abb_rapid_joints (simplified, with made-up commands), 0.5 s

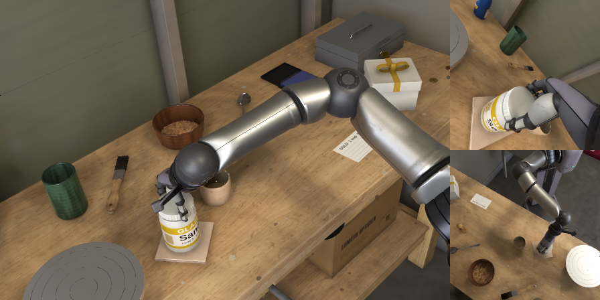R joints 129 53 46 91 73 78 -87, 557 -338 1000, 3 -2 -100, 53 -85 3, 66, tips 12 1 105, 18 79 106, 3 80 105, -11 75 102. Torso joints 738. Camera 419 375 1724, 2 -77 -64, -100 4 -9
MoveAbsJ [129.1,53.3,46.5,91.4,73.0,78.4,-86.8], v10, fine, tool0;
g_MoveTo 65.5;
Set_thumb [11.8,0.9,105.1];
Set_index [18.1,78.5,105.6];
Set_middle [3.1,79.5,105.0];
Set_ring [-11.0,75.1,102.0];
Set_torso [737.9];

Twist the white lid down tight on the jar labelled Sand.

MoveAbsJ [122.4,44.9,46.3,80.8,80.2,87.2,-70.2], v100, fine, tool0;
g_MoveTo 50.6;
Set_thumb [15.5,47.6,96.1];
Set_index [16.8,50.4,103.7];
Set_middle [3.3,62.7,103.2];
Set_ring [-10.1,67.5,102.2];
Set_torso [736.5];
